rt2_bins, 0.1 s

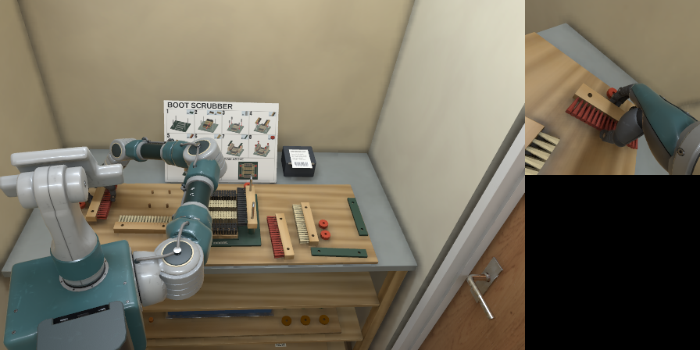R 630 -8 50, 0 0 -100, 30 95 0, 54, tips 15 12 125, 24 82 125, 7 82 125, -10 40 60, -21 40 54. Base. Camera -437 -106 996, 70 -32 -64, -36 -93 7

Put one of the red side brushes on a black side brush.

0 128 128 133 128 128 128 148 128 125 128 128 130 128 128 130 128 128 128 128 128 129 127 128 128 128
